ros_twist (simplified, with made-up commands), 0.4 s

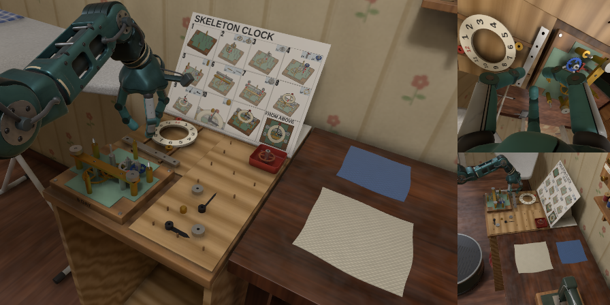R 474 238 854, 0 -1 -100, -97 -24 1, 35, tips 0 -26 153, 22 13 153, -22 13 153. Base. Camera 169 -356 1263, 56 59 -58, 76 -64 9

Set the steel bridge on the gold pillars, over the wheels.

twist: {linear: {x: 0.006, y: 0.007, z: -0.061}, angular: {x: 0.00, y: -0.01, z: 0.11}}
gripper: {position: 0.035}
thumb: {thumb_x: 0.000, thumb_y: 0.000, thumb_z: 0.000}
index: {index_x: 0.000, index_y: 0.000, index_z: 0.000}
middle: {middle_x: 0.000, middle_y: 0.000, middle_z: 0.000}
cmd_vel: {linear: {x: 0.000, y: 0.000}, angular: {z: 0.000}}
